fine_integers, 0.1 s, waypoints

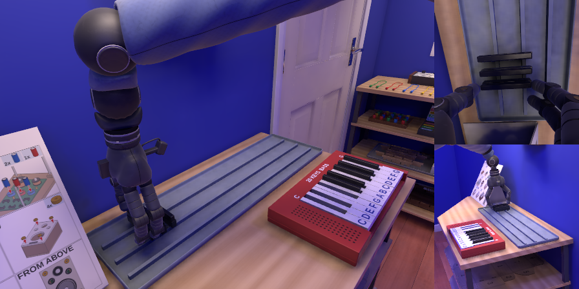R 901 166 51, 5 0 -100, -99 9 -5, 89, tips 0 -60 177, 15 53 178, -15 50 178. Base. Camera 442 356 438, 66 -61 -43, -69 -72 -3
90081,16637,5052,-20928,22884,-537,8901,0,-5991,17699,1517,5323,17808,-1517,4997,17790,0,0,0

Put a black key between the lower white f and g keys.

90122,16641,5002,-20928,22886,-540,7192,0,-4893,17646,1517,4406,17757,-1517,4099,17740,-6,-6,-6
